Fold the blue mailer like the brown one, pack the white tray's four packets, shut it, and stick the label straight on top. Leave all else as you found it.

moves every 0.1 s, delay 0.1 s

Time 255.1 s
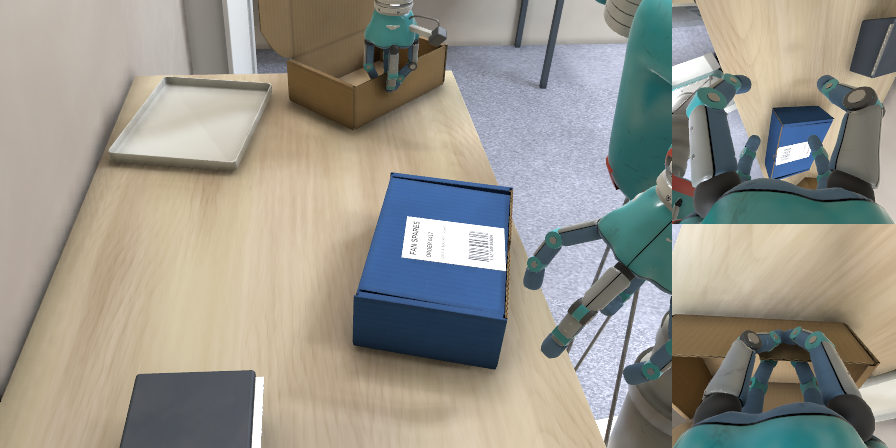C537 R522627514499600500401499484003t500493623i507500622m500509623r492500622e578559559 L548599349463593501432473431089t500551624i551500623m500449623r448500624e601564286

R511498507500482500500
R511498508500482499500
R511499509500481499500
R510499510500481500500
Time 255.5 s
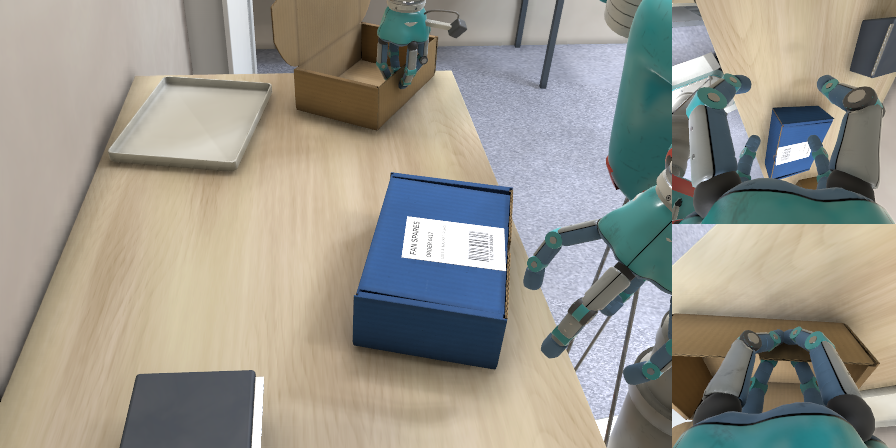C537 R526627517500600500408500461003t500493623i507500622m500509623r492500622e583558561 L548599349463593501432473431089t500551624i551500623m500449623r448500624e601564286

R509499510500482500500
R509498511500482500500
R508499511499482500500
R507499511499482500500
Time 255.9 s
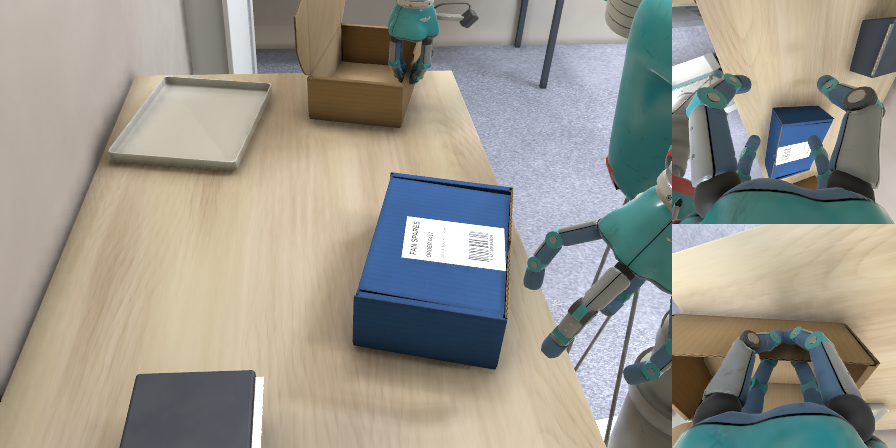C537 R529627522499600500422500437003t500493623i507500622m500509623r492500622e589557562 L548599349463593501432473431089t500551624i551500623m500449623r448500624e601564286

R506499512500482500500
R505498513500482500500
R504498513500481500500
R504499513500481500500
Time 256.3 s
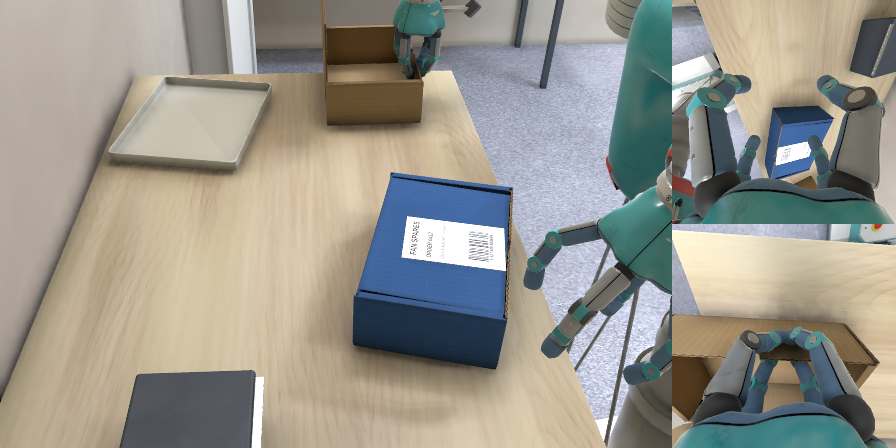C537 R532627527499600499442499418003t500493623i507500622m500509623r492500622e594556562 L548599349463593501432473431089t500551624i551500623m500449623r448500624e601564286

R503499513500482500500i479499484r520499487e508502502
R501499513500482500500
R500498513500481500500
R500499514500482499500
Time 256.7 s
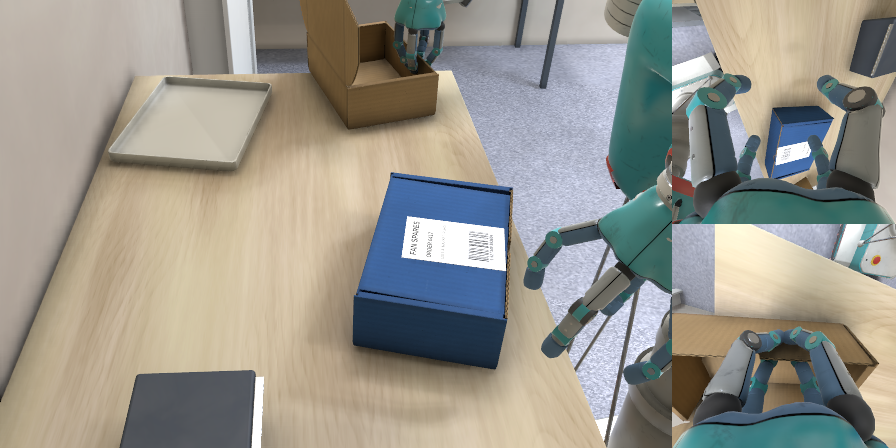C537 R532627534499600500471499404003t500493623i507500622m500509623r492500622e597556563 L548599349462593501432473431089t500551624i551500623m500449623r448500624e601564286

R499499513500482500500
R498499512500481500500
R497498511500481500500i479499484r519499487
R496498509500482500500i479499484r519499487
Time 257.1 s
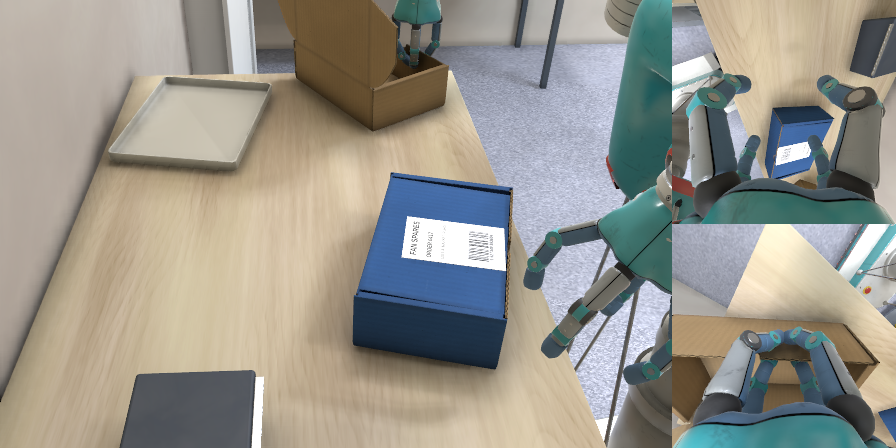C537 R531627539500600500495500400002t500493623i507500622m500509623r492500622e598556563 L548599349463593501432473431089t500551624i551500623m500449623r448500624e601564286

R496499505500482500500i479499484r519499487
R495499501500482500500i479499484m501476483r519499487
R493499497500482500500i479499485m501476483r519499488
R492499494500482500500i479499485m501476483r519499488
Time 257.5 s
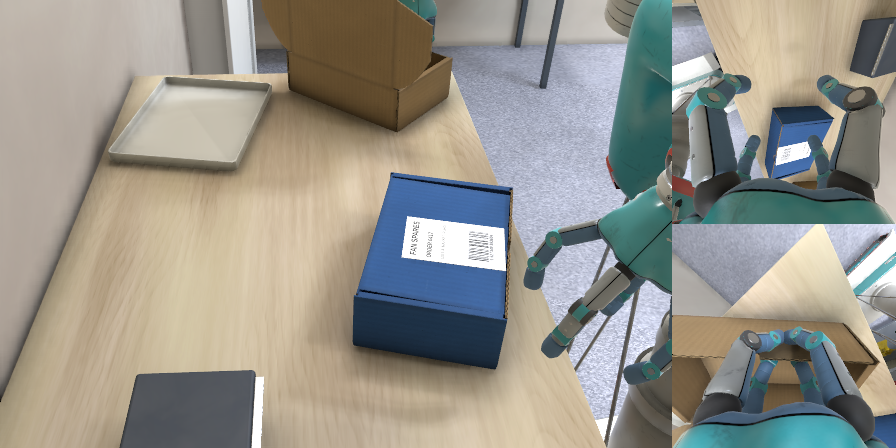C537 R529627540500600500522500402002t500493623i507500622m500509623r492500622e596556563 L548599349462593501432473431089t500551624i551500623m500449623r448500624e601564286

R492499490500481500500i479499485m501476483r519499488
R491499486500481500500i479499485m501476483r519499488
R492500486500485500500i479499485m501476483r519498488
R496500492500492500500i479498485m501476483r519498488
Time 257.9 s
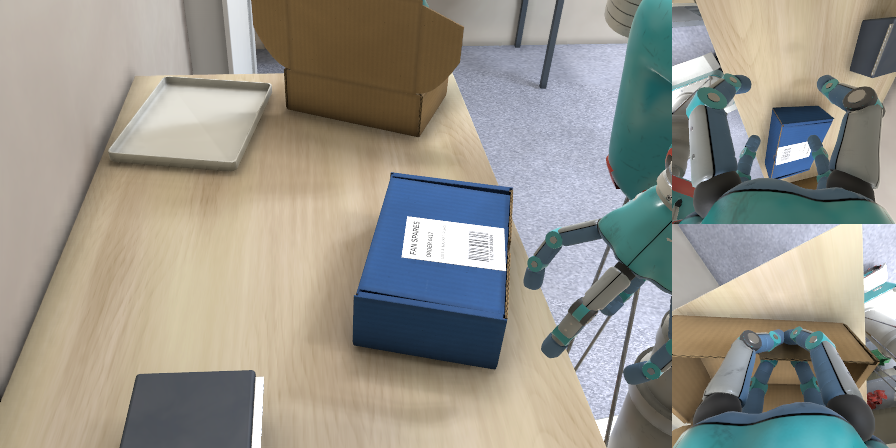C537 R525627535500600500548500412002t500493623i507500622m500509623r492500622e590557562 L548599349462593501432473431089t500551624i551500623m500449623r448500624e601564286

Ri479498485m501476483r519498488
Ri479498485m501476483r519498488
Ri479498485m501476483r519498488
Rt500511494i486499492m501485491r512499494
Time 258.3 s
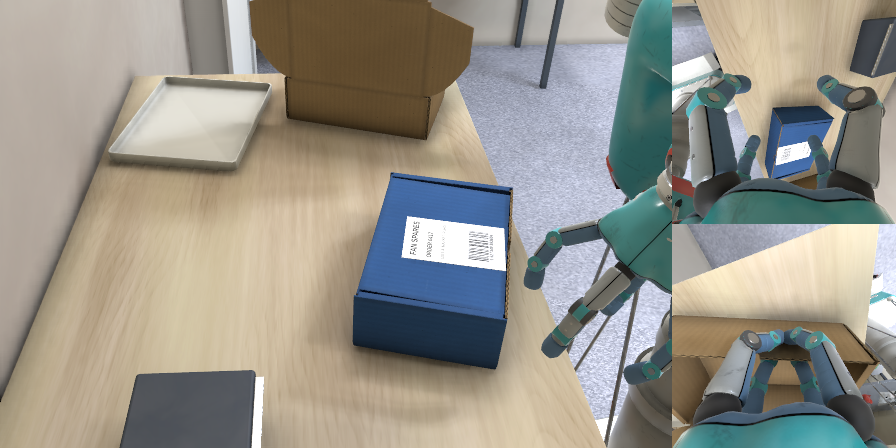C537 R524627534500600500551500414003t500493623i507500622m500509623r492500623e590557562 L548599349463593501432473431089t500551624i551500623m500449623r448500624e601564286

Rt500502499i497500499m500497499r502500499
Rt500499500i501500500m500501500r499500500
Rt500498500i502500500m500502500r498500500
Rt500497499i503500499m500503499r497500499
Rt500494499i506500499m500506499r494500499
Rt500484499i517500499m500515499r484500499
